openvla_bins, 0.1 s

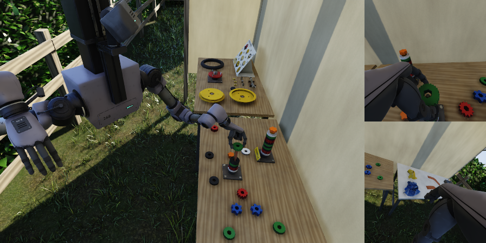R -398 99 641, 0 79 62, 70 44 -56, 96, tips 15 -12 123, 26 105 124, 5 106 125, -16 106 122, -40 102 103. L 299 129 1167, 10 97 20, -95 15 -27, 33, tips 14 -14 124, 23 -78 125, 5 -45 63, -12 -43 56, -28 -40 51. Base. Camera 1867, 0 -79 -62

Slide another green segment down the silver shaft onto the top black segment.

128 128 128 128 128 128 255 128 128 128 128 128 128 128 128 128 128 128 128 128 128 128 128 132 131 128 128 128 46 128 128 128 128 128 128 128 128 128 128 128 128 128 128 128 128 128 128
